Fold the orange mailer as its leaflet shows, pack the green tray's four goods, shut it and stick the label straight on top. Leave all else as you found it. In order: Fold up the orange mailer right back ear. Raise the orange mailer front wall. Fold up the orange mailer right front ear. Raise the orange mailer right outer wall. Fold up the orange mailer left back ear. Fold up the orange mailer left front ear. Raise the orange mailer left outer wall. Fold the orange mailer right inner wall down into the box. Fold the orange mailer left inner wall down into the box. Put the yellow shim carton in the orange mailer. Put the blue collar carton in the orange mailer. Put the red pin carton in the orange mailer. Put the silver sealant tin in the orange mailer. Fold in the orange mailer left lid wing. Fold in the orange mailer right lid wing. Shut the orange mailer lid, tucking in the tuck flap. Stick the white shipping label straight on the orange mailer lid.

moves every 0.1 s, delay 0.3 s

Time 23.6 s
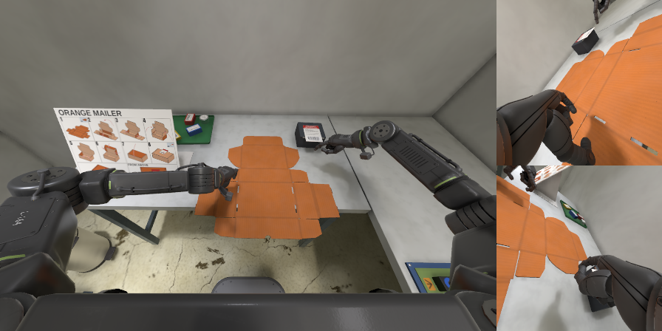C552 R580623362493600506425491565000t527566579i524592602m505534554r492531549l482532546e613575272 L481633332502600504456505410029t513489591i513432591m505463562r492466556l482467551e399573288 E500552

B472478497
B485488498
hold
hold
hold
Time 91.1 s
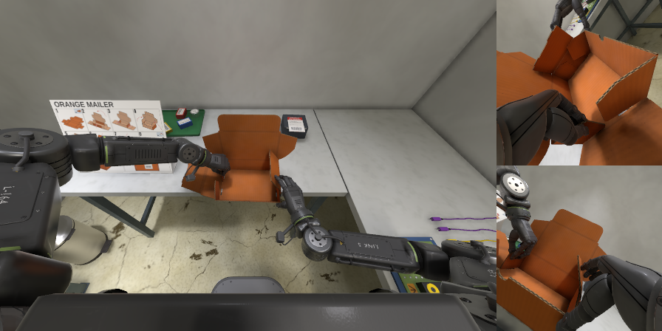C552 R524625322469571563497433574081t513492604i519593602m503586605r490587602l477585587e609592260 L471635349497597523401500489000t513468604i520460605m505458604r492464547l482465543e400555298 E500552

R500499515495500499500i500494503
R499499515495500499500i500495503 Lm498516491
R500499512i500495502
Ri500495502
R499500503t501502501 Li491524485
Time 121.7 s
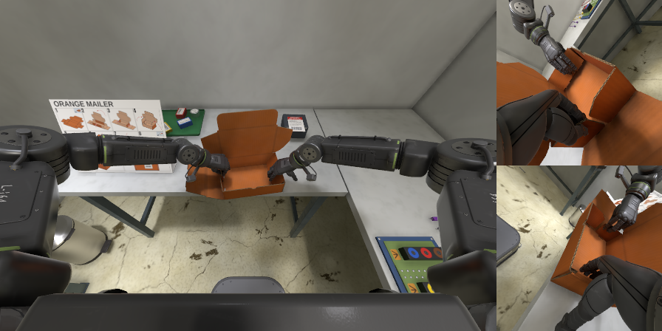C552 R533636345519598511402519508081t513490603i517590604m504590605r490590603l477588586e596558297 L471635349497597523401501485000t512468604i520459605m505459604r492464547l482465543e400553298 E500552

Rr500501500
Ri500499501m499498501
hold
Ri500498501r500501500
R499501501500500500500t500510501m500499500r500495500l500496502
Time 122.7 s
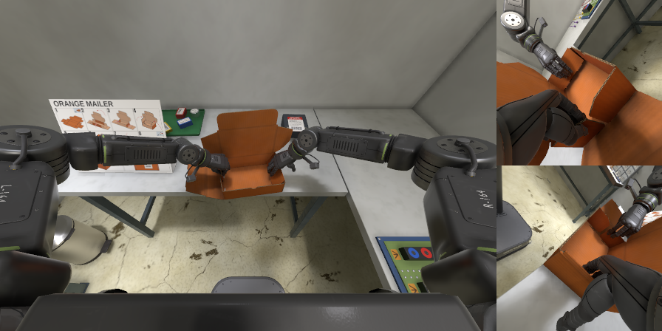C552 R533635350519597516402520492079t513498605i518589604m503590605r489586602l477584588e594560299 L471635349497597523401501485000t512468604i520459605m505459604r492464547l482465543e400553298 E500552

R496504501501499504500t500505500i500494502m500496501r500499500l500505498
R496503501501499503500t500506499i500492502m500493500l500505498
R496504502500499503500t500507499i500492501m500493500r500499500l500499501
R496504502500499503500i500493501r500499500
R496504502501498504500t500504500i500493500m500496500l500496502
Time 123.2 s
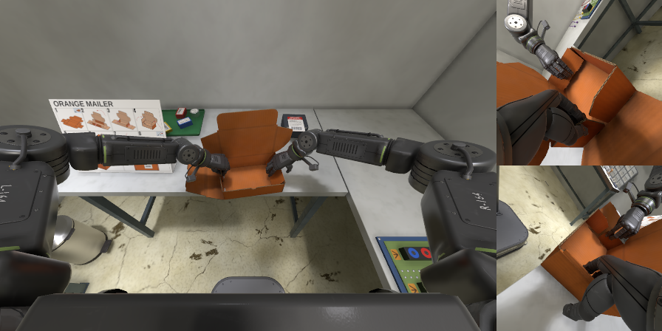C552 R531637351512598518402514490062t513512605i518586605m503587606r489585602l477581589e594562298 L471635349497597523401501485000t512468604i520459605m505459604r492464547l482465543e400553298 E500552

R496504502t500504500i500494500m500496500r500499500
R496504502501499503500i499494500l500497501
R496504502501499503500t500503499i499494500m500497500l500497501
R496504502501499504500t500503499m500497500r500499500l500497501
R496504502501499504500
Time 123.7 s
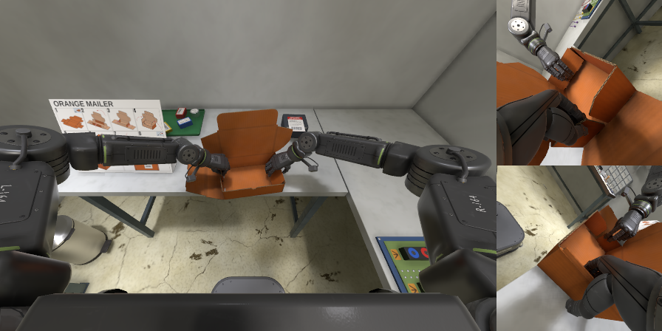C552 R529638352507598519401509488046t513520604i518579606m503579605r489584602l477577591e593565298 L471635349497597523401501485000t512468604i520459605m505459604r492464547l482465543e400553298 E500552

R496504502501499504500t500502500i500496500m500498500r500499500l500498500
R496504502501498503500i500496500m500498500r500499500
R496504501501498503500t500502500r500499500l500499500
R496505501501498503500i500497500m500498500r500499500l500499500
R497503501501499503500t500503500i500496500m500498500r500499500
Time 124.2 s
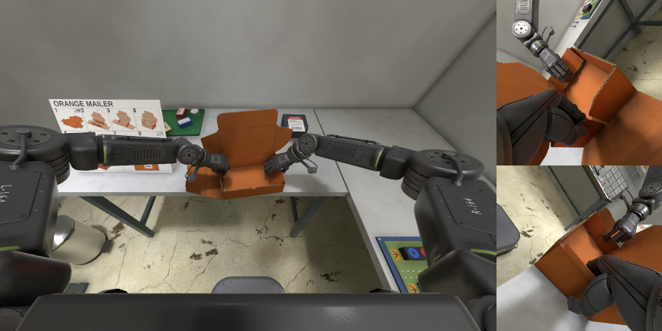C552 R528640352501598520401504487039t513524603i518575605m503576605r489583602l477573592e593568297 L471635349497597523401501485000t512468604i520459605m505459604r492464547l482465543e400553298 E500552

R497502501t500504499m500498500r500498500l500498500
Rt500507498i500496500m500498499
Rt501509498i500495500m500497500r500498500
Rt501510498r500498500
Rt501511497i500495500m500498500r500498500l500499500
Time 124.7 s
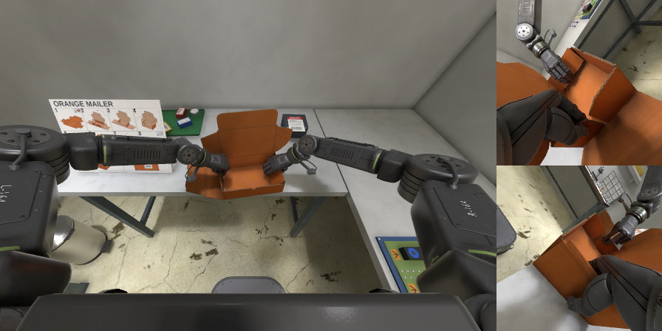C552 R527641353497598521401500485036t513524604i518572605m504573605r489581602l477571592e593570296 L471635349497597523401501485000t512468604i520459605m505459604r492464547l482465543e400553298 E500552

Rt501513497i500494500m500498500r500497500
Rt499504501m500494500r500494500l500495500
Rt500513499i500487500m500487500r500484500l499483500
Rt500514499m500489500r497489502l499483500
Ri500490500m500492500r499482497l501484498
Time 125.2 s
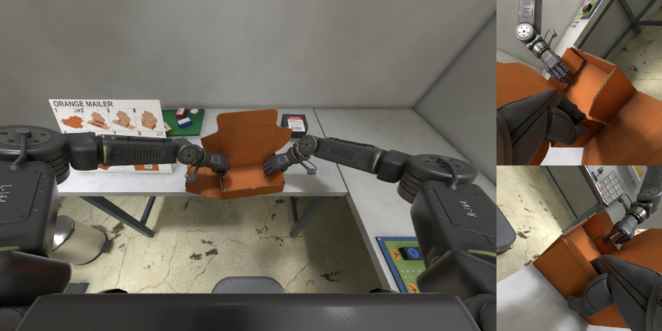C552 R527641353497598521401500485033t513525604i518571605m504571605r489577602l477570592e593570296 L471635349497597523401501485000t512468604i520459605m505459604r492464547l482465543e400553298 E500552

Rt501516497i499493500m500496500r500483496l504485496
Ri499495500m500499500r502483495l504486496
Rt501515497i500497500r502484494l504486495
Ri500499500m500496499r502484493l505486494
Rt500516496i500492499m500495499r502484493l505487494
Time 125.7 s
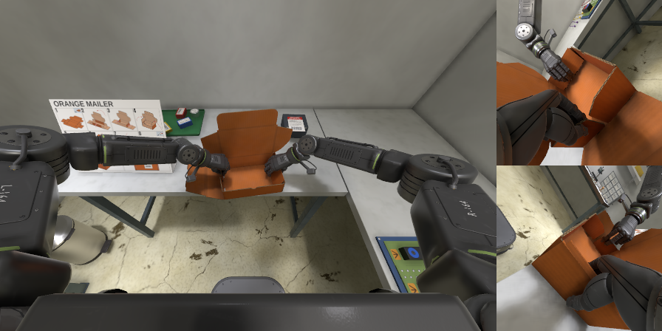C552 R526641353497598521401500485028t513523606i518564606m503563606r488558601l476552592e593570297 L471635349497597523401501485000t512468604i520459605m505459604r492464547l482465543e400553298 E500552

Rr503485492l505489495
hold
hold
hold
hold
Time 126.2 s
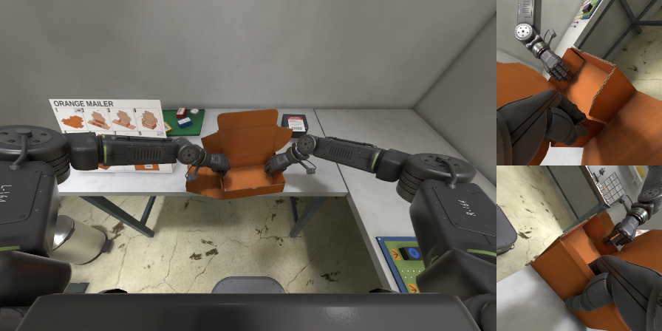C552 R526641353497598521401501483024t514521607i518556606m504558605r489550599l477546590e592570297 L471635349497597523401501485000t512468604i520459605m505458604r492464547l482465543e400553298 E500552

Rt500509499i500499500r500494497l502496498
Rt500500501i500501500r500500501l500501500
Rt500499500m500501500r500501500
Rt500499499i500502500m500502500r500502500l500501500
Rt500498499i500502500m500503500l500501500
Rt500497499i500503500m500504500r500502500l500502500
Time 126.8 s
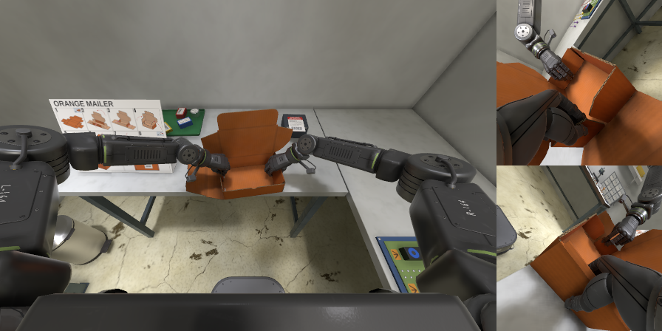C552 R526641353497598521401501484025t514520607i518556606m504558605r490550598l478546590e592570297 L471635349497597523401501485000t512468604i520459605m505458604r492464547l482465543e400553298 E500552

Rt500492499i500508500m500508500r500509502l499510501
Rt499494498i500509499m500508500r500515502l499518501
Rt499497499i500505500m500504500r500514502l500517500
Rt499501499i500501499m500499500r500510502l500509500
R501500500m500496500r499501501l500501500
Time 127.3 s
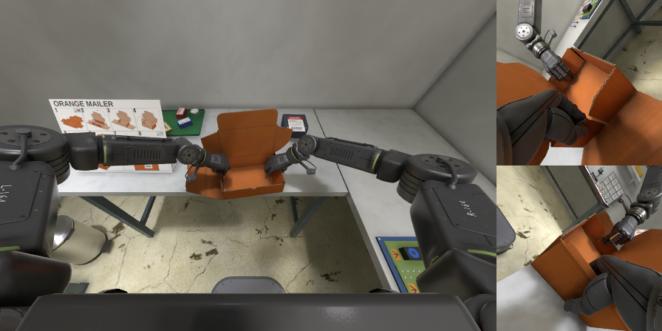C552 R526641353497598521401500484034t514516606i518562606m503563605r490556599l477552591e593570297 L471635349497597523401501485000t512468604i520459605m505459604r492464547l482465543e400553298 E500552

R502500500r499497501
R504500499t500501500r500494500
R505500499t500501500i499498500m500497499r500496500
hold
R503500500m500496499
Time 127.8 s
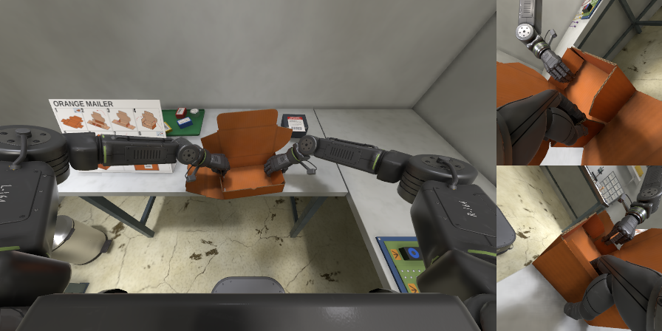C552 R527641353497598521401500485040t513514605i518567605m503566606r489567602l477566592e593570296 L471635349497597523401501485000t512468604i520459605m505459604r492464547l482465543e400553297 E500552

Ri500497500m500495499
Ri500496500m500494499
Ri501496500r500499500
Ri501496500m501493499
Ri501496500
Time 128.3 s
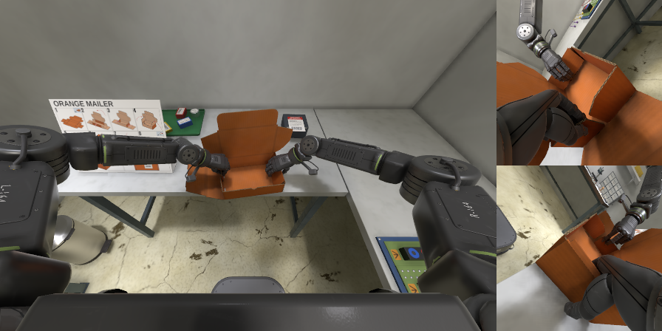C552 R528641352497598521401500485040t513515605i517568605m503567606r489565602l477566592e594570296 L471635349497597523401501485000t512468604i520459605m505458604r492464547l482465543e400553297 E500552

Ri500496500m501493498
Ri500496500m500493498
Rt501506500i500501500m500501500r500494500l500494500
Rt502520500r499489501l499485500
Rt504530494i500497500m500498500r500495499l500484498
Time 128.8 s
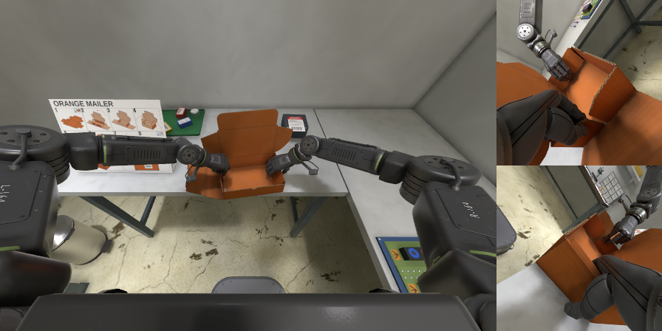C552 R528641352497598521401500485039t513515605i518567605m504565606r489564602l477566592e594570296 L471635349497597523401501485000t512468604i520459605m505458604r492464547l482465543e400553297 E500552

Rt504528493i500489501m500488500r500488500l502485497
R501501501500501500500t504528487i500483497r502483495l504485496
Rt505536480i501482496r501483494l504486496
Rt505536479i501482495m500495499r501483494l504486495
Ri500483494r501483493l504487495
